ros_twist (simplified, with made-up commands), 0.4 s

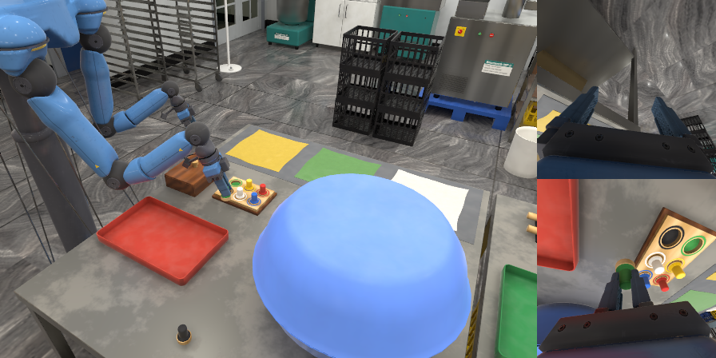R 598 -220 103, 34 -1 -94, 0 100 -1, 20. L 387 331 34, 37 7 -93, -17 98 0, 94. Base. Camera 749 -1204 846, -1 82 -58, 100 1 1

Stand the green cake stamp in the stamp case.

right_twist: {linear: {x: 0.026, y: 0.213, z: 0.001}, angular: {x: 0.00, y: 0.00, z: 0.36}}
right_gripper: {position: 0.000}
left_twist: {linear: {x: 0.000, y: 0.000, z: 0.000}, angular: {x: 0.00, y: 0.00, z: 0.00}}
left_gripper: {position: 0.094}
cmd_vel: {linear: {x: 0.000, y: 0.000}, angular: {z: 0.000}}
